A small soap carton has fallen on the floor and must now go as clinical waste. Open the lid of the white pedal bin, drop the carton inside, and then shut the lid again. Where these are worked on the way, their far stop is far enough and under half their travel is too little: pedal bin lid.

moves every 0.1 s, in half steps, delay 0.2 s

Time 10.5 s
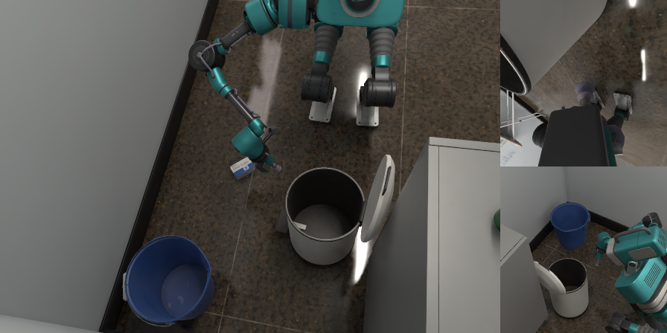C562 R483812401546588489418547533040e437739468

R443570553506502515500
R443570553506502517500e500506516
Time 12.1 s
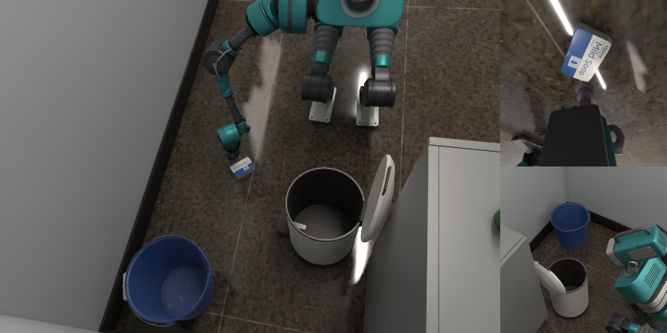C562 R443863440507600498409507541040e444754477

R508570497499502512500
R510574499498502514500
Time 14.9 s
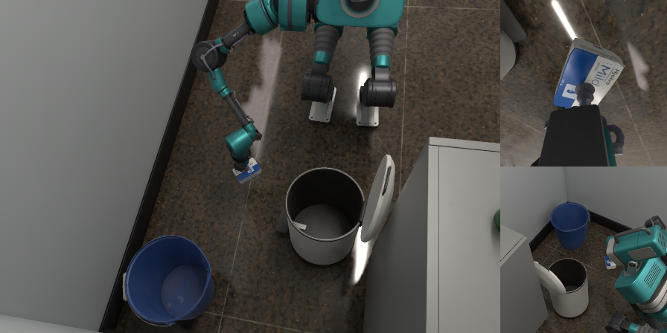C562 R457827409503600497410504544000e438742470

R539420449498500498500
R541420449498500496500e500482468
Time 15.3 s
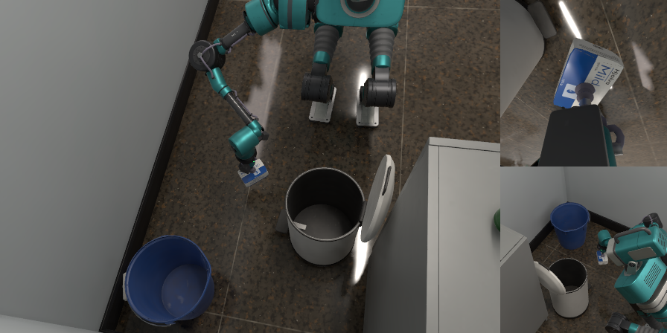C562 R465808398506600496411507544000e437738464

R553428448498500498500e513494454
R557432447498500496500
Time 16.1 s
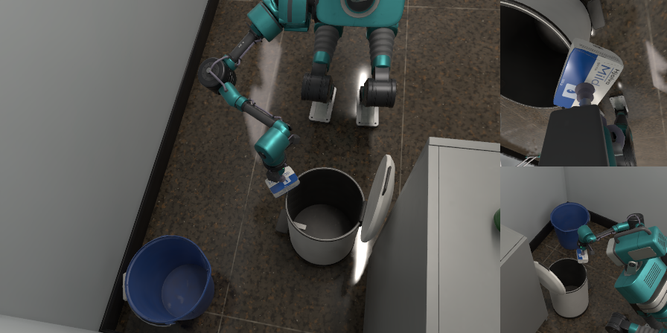C562 R493784375511599492411514544000e449738441

R578540459499502492500
R569562468497502490500
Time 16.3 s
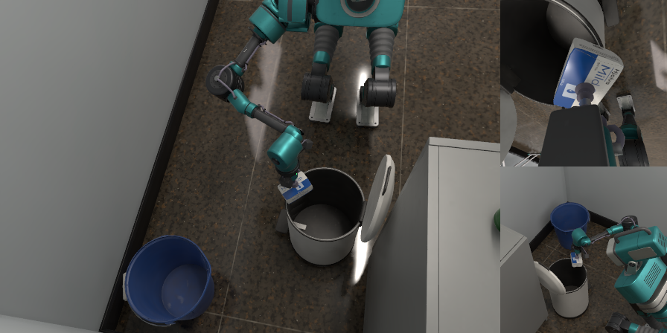C562 R503785370513599492411516544000e456740434

R556580480497500490500
R545586487497500490500
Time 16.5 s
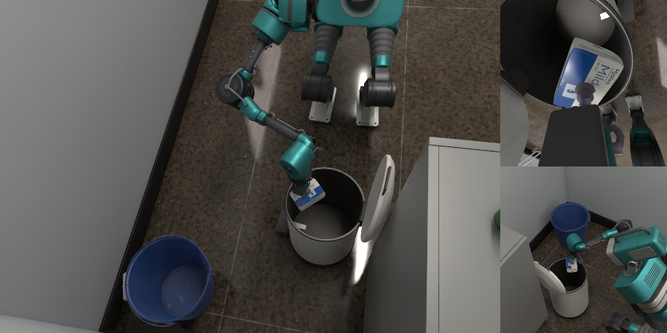C562 R511792366517598491412519544000e463744431

R532580494497502490500e532532500
R520564502499502492530
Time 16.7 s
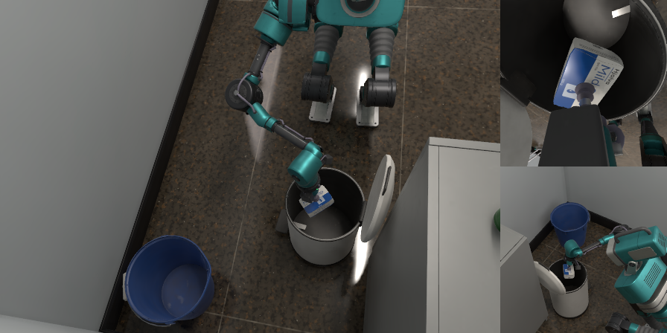C562 R516801365521597491413523544000e468748430

R508536503499502494500
hold
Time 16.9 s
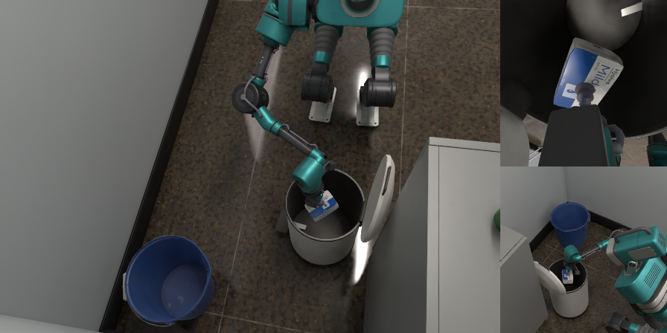C562 R519809364524597490414525545000e471751430

hold
hold
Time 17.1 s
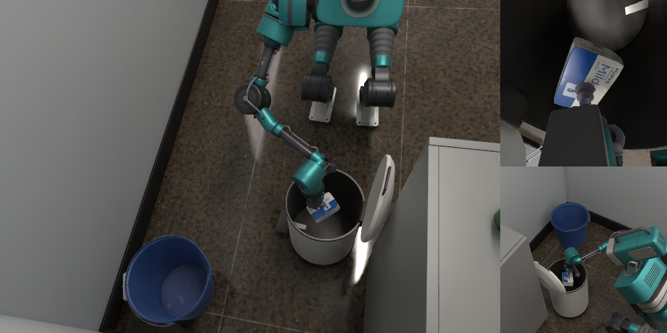C562 R519810365525596490415526545040e471751431

hold
hold
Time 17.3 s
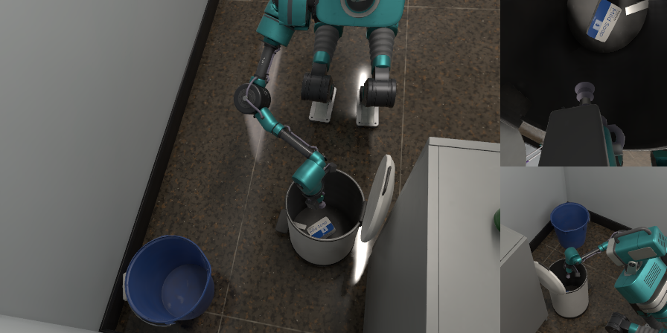C562 R519810365525596490415526545040e471751431

R511476495497500490500
R523452491494500479500
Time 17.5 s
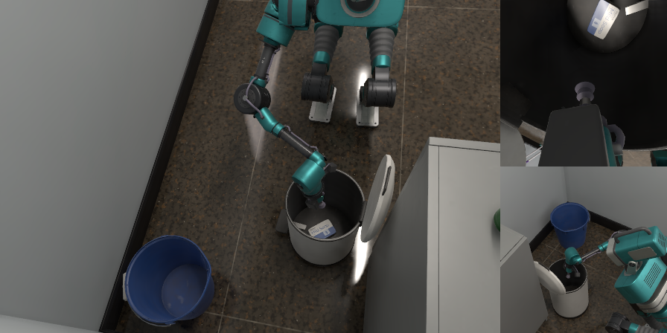C562 R519810365525596490415526545040e471751431

R529434489490500469500
R535424486490500465500
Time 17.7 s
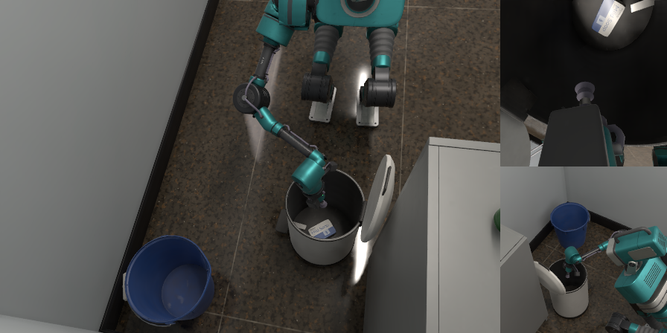C562 R521805364532594488417534544040e469751431

R535418486490500463500
R535418488490500463500e482490504
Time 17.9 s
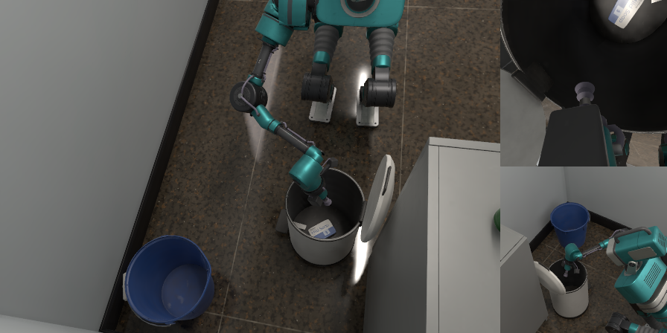C562 R525796362544588484422546543040e468750432

R535418490488500463500
R533416490488500463500
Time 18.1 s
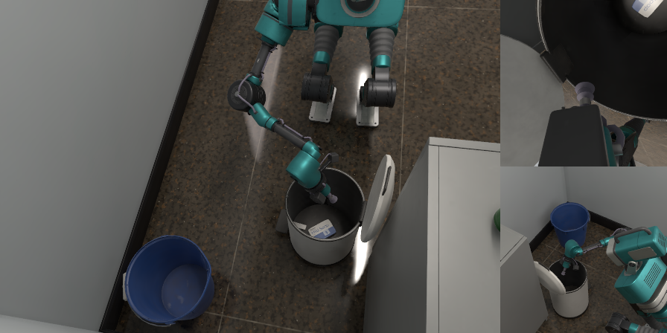C562 R529787361556581481430559541040e466749432

R533416490490498463500
R535418490490498465500
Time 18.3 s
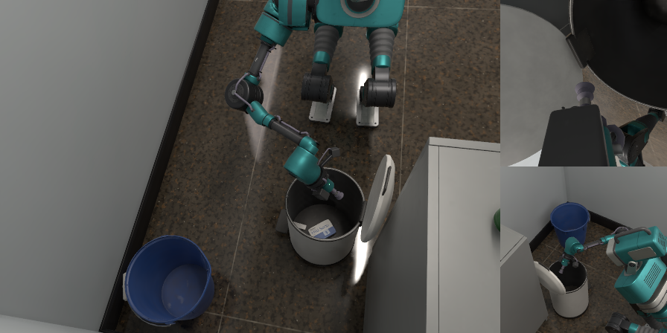C562 R533778360567571477439570538040e465749433

R535418492488500463500
R533420490488500463500
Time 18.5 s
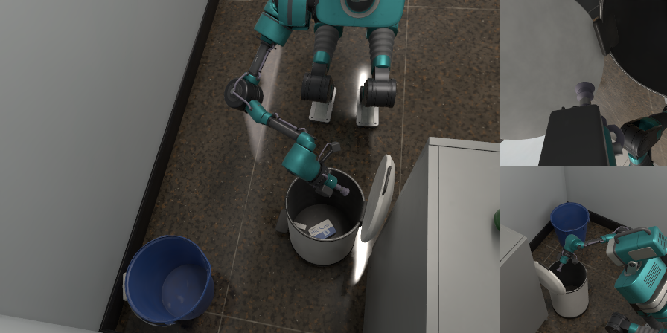C562 R537769359576560475449578535040e465749433

R533422488488498463500
R533424488488498465500e515500490
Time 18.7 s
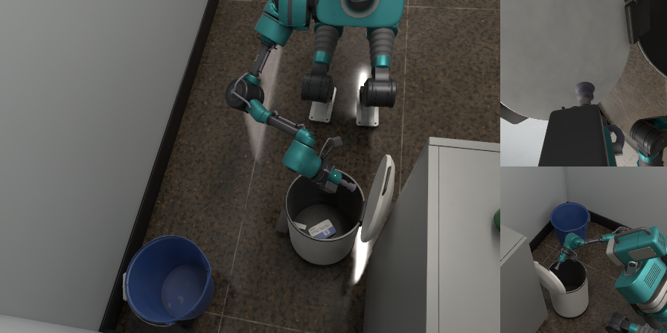C562 R540760358583548473460586531040e466750433

R527436489490500469500
R521452490493500477500
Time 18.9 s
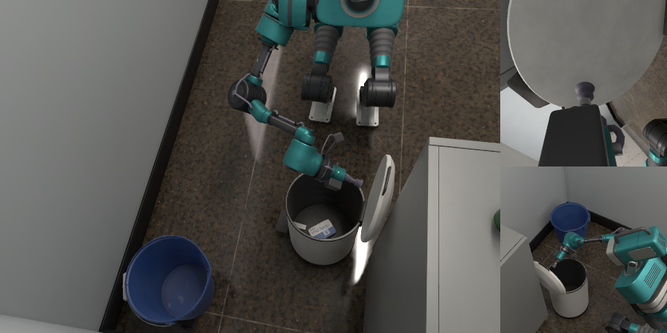C562 R544751357589535472472592527040e468750432

R511476493496498486500
R504492498
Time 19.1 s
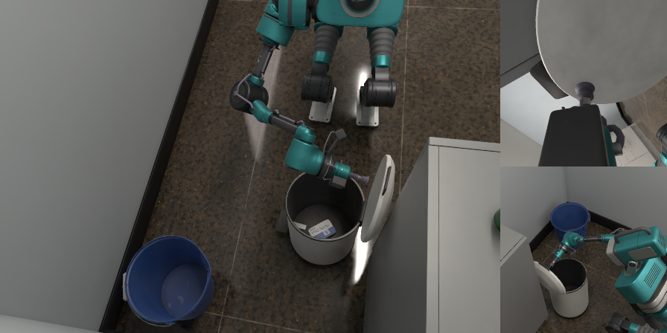C562 R546746356592526471481595524040e469750431

hold
hold
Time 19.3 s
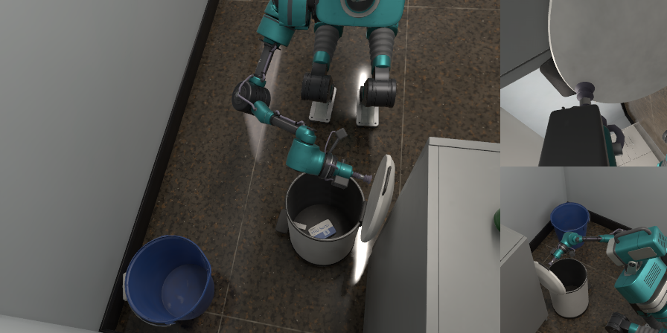C562 R547744355593524471483596524040e470751431

R519504494497500490460
R537504488494500479500
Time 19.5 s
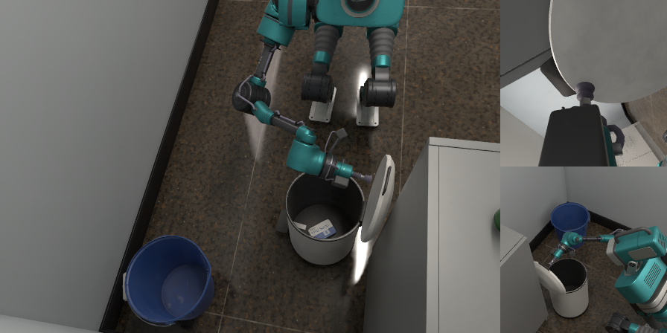C562 R547744355593524471483596524040e470751431

R535504488491500475500
R525502491492502479500
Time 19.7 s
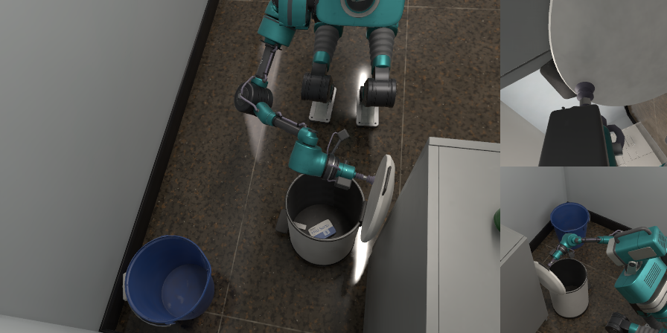C562 R551745354594516471490597521040e474753430

R515502494496502486500
R502500500499500492500
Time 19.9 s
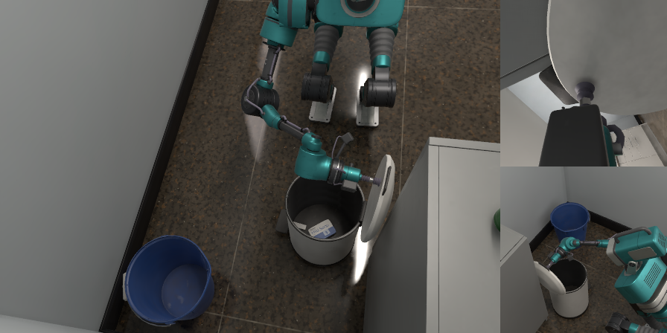C562 R554745353595507470499598518000e478756431

R485500506497498488500
R463500512494498481500
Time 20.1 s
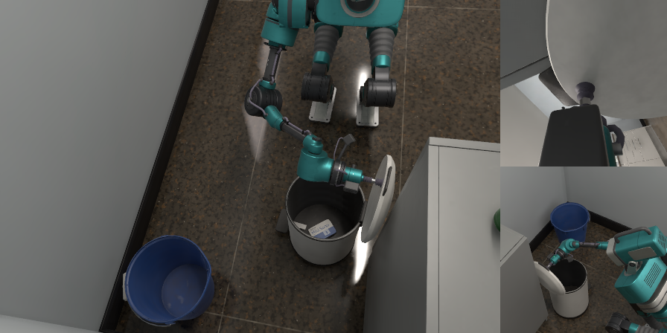C562 R554745353595504470502598518000e479757431

R444504518491500475500
R434508521491500473500
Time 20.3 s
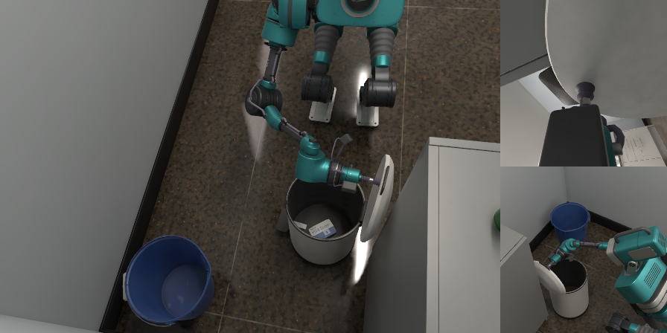C562 R550745354595496470509598516000e478760434

R428514522493500473500
R424520523493500473500
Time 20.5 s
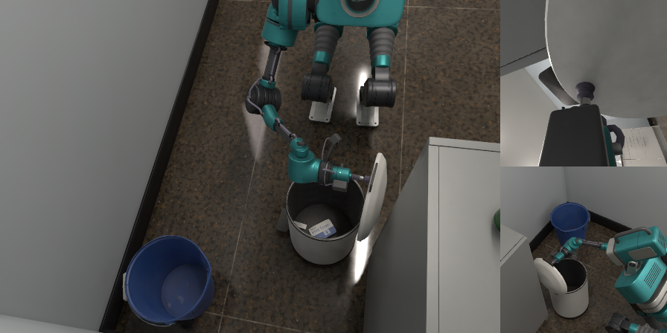C562 R544745357594485470519597512000e478764439

R424526523493500473500
R426530522493502477500
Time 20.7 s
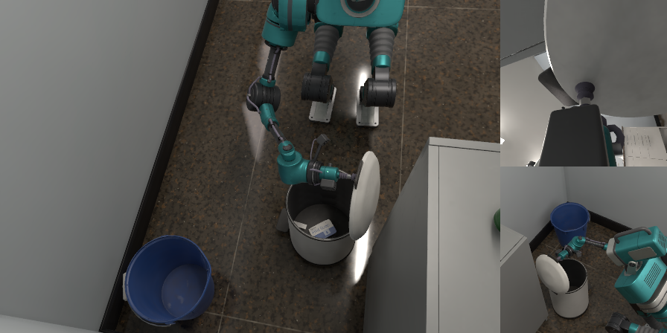C562 R536747359592474471530595509000e478767444

R428536522494502481500e493514529
R428542520496502486530
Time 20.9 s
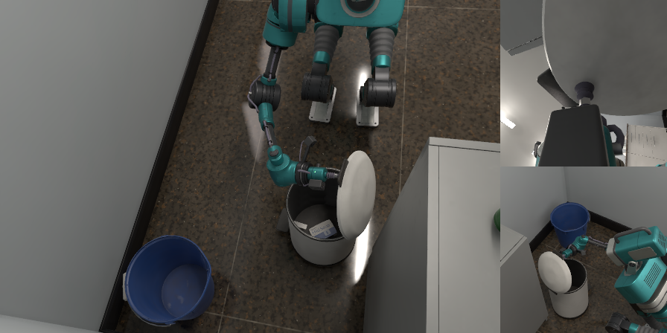C562 R528751362589464471539592506000e479770448

R426548520501504494500
R424554523504506504500
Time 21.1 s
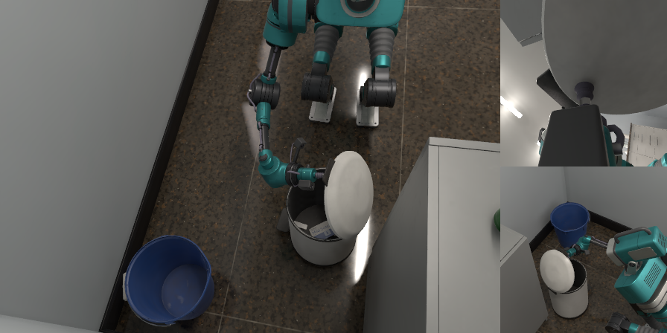C562 R521755365586458471545589504000e478771450

R422560523507506509500
R428566524510504515500
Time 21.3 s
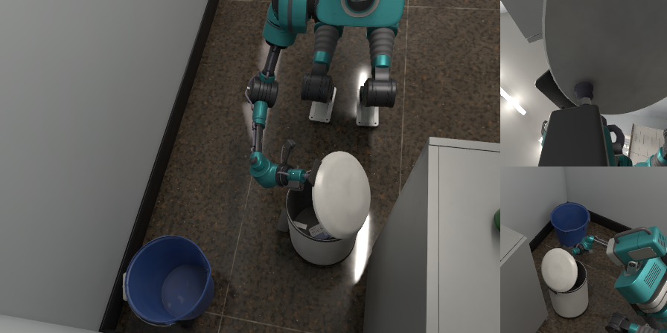C562 R512761367585458468545589504040e475772454

R438570521510504519500
R446574518512506521500
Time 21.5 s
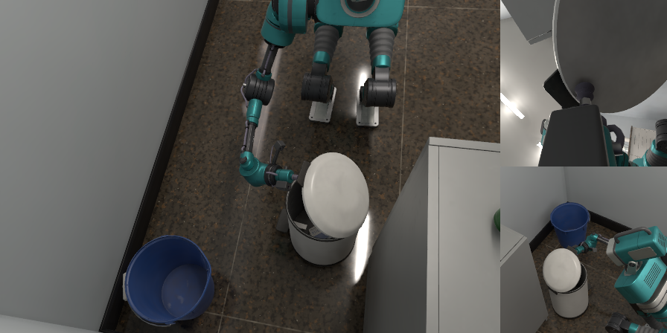C562 R504769369587464465540591506040e472771456

R452580517515506523500
R457586515515506525500
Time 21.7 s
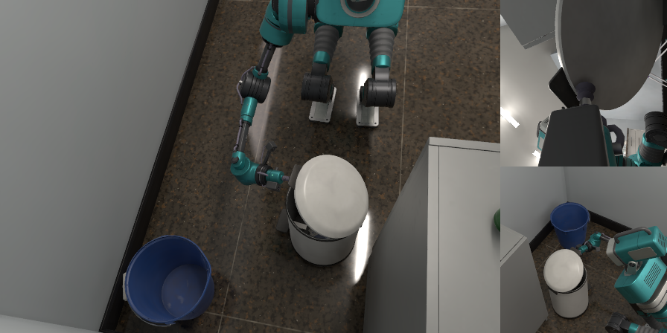C562 R498777371588473462533594509040e469771458

R467584510515506525500e484490502
R479578506513506523500e490492497
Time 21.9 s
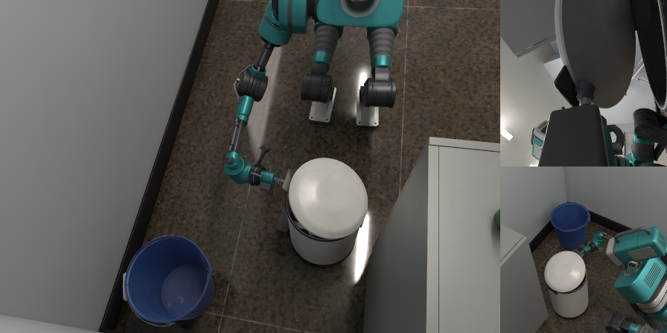C562 R493786373589483458525596514040e468770459

R488564503510504521500
R496550502510502517500
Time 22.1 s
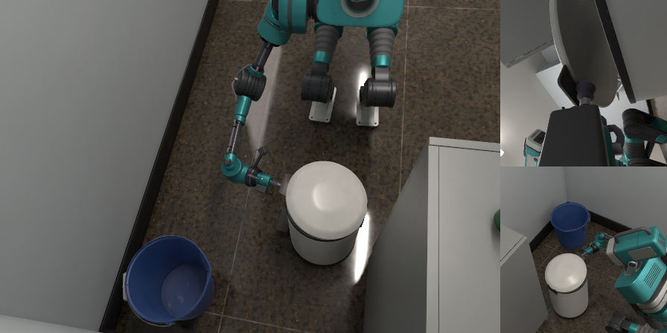C562 R491795374589493456517597518040e466769459

R496542500510502515500
R488538503508502513500
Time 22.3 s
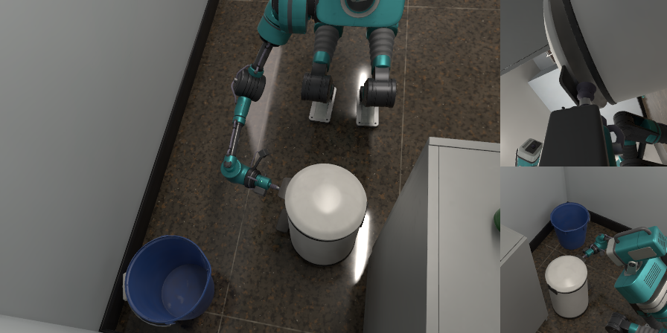C562 R490801374589500455511597522040e466769458

R461524512505502511500
R434506523505502509500
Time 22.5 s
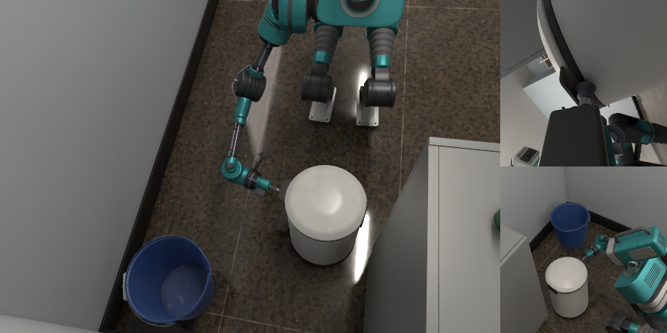C562 R489805375589506454506597524040e467768457

R422484527505500508500
R422468525503498508500
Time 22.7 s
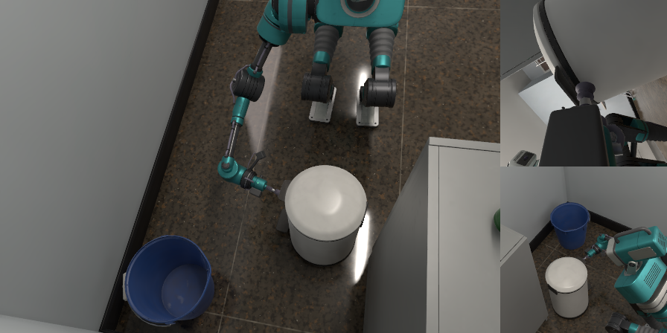C562 R482806377588510454502596526040e464767458

R430460520503498508500
R443462516503498506500
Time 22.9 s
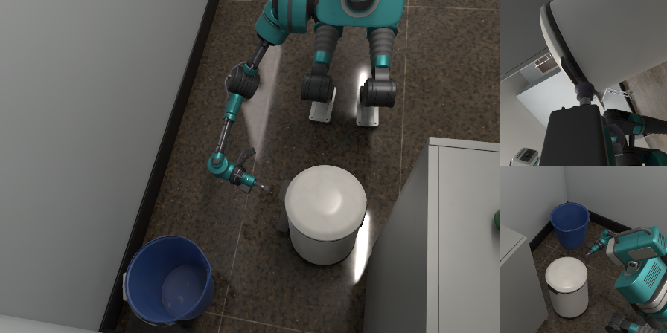C562 R473803380588514455499596527040e459764460

R469476510
R490492503
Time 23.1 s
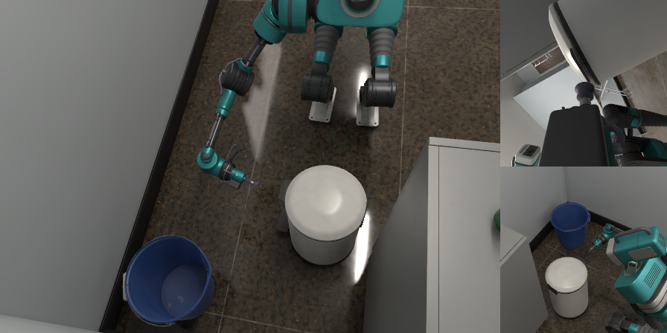C562 R466798381588516455497596529040e455762462

hold
hold
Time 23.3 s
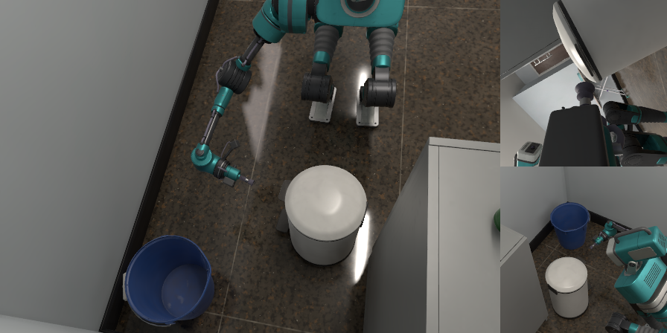C562 R465797382588516455497596529040e455761462

hold
R500500500
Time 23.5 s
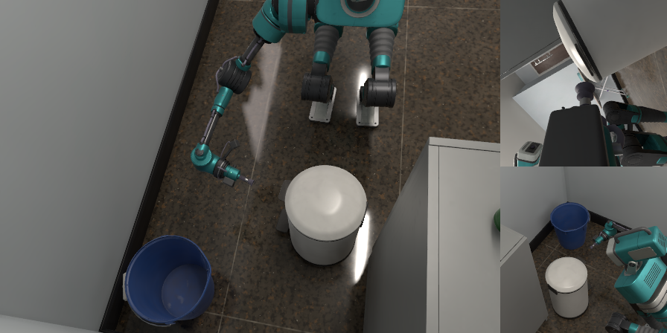C562 R465797382588516455497596528040e455762462

hold
hold
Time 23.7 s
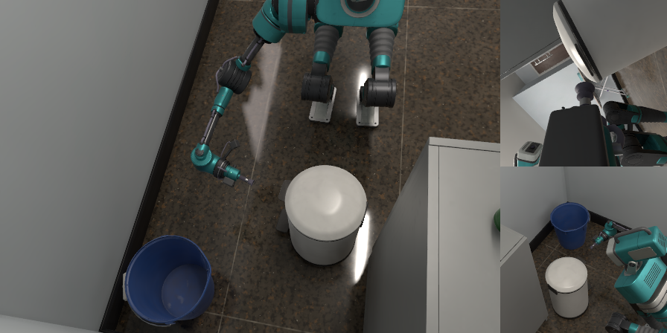C562 R465797382588516455497596528040e455762462

hold
hold
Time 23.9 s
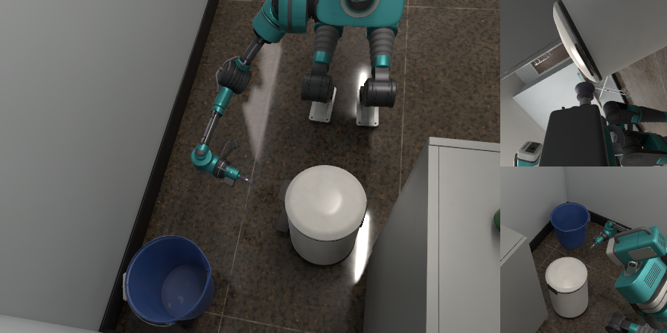C562 R465797382588516455497596528040e455762462

hold
hold
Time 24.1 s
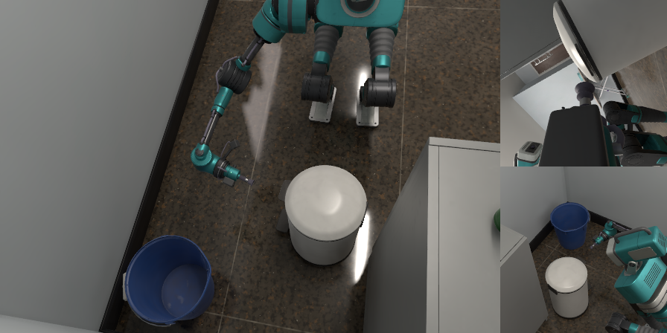C562 R465797382588516455497596528040e455762462

done
